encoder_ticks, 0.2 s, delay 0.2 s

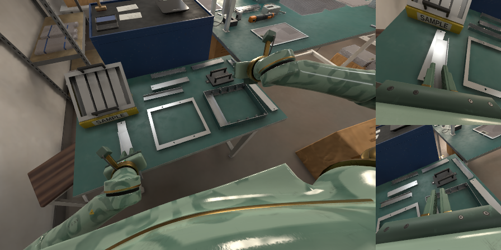R joints 54 73 -56 132 47 -83 -82, 523 -342 230, 80 -14 -58, -17 -99 0, 9. L joints 16 31 -63 135 13 -118 -69, 378 142 77, 75 13 -65, 17 -99 0, 17. Torso joints 295. Base. Head -17 59. Camera 148 -20 565, 49 -15 -86, -30 -95 0
2666,2881,1406,3549,2584,1104,1116,9,2236,2401,1337,3580,2194,700,1264,17,295,0,0,2048,1851,2719

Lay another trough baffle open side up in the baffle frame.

2666,2882,1406,3549,2583,1105,1116,9,2235,2400,1337,3581,2194,699,1264,20,295,42,-112,2012,1851,2719
